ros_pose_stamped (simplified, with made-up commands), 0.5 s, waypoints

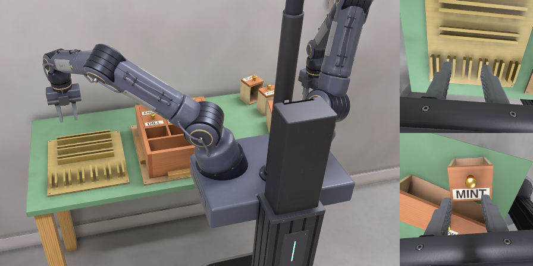R 331 -296 172, 1 0 -100, -95 -32 -1, 40. L 406 606 206, 0 0 -100, -1 -100 0, 40. Base. Camera -1039 509 1147, 78 -21 -59, -26 -97 0
right_pose: {position: {x: 0.3314, y: -0.2957, z: 0.1718}, orientation: {x: -0.812, y: 0.583, z: -0.001, w: 0.003}}
right_gripper: {position: 0.0397}
left_pose: {position: {x: 0.4062, y: 0.6057, z: 0.2057}, orientation: {x: 1.000, y: -0.006, z: -0.002, w: 0.002}}
left_gripper: {position: 0.0396}
base: {forward: 0.0000, left: 0.0000, turn_left: 0.000}

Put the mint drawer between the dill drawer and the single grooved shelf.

right_pose: {position: {x: 0.3275, y: -0.3112, z: 0.1715}, orientation: {x: -0.799, y: 0.601, z: -0.001, w: 0.002}}
left_pose: {position: {x: 0.4064, y: 0.6058, z: 0.2056}, orientation: {x: 1.000, y: -0.006, z: -0.001, w: 0.002}}
base: {forward: 0.0001, left: 0.0000, turn_left: 0.000}
